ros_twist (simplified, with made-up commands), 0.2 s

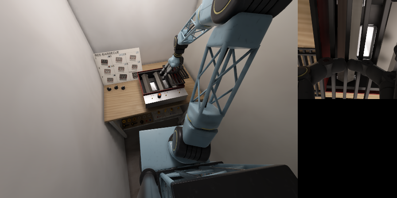R 654 -107 166, 1 -1 -100, -12 99 -1, 0, tips 0 -14 159, 30 100 175, 0 9 161, -30 106 172. Base. Camera 10 195 795, 53 -7 -84, -13 -99 0

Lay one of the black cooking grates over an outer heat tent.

twist: {linear: {x: -0.004, y: 0.004, z: -0.038}, angular: {x: 0.00, y: 0.00, z: 0.00}}
gripper: {position: 0.000}
thumb: {thumb_x: 0.000, thumb_y: 0.000, thumb_z: 0.000}
index: {index_x: 0.000, index_y: 0.000, index_z: 0.000}
middle: {middle_x: 0.000, middle_y: 0.000, middle_z: 0.000}
ring: {ring_x: 0.000, ring_y: 0.000, ring_z: 0.000}
cmd_vel: {linear: {x: 0.000, y: 0.000}, angular: {z: 0.00}}
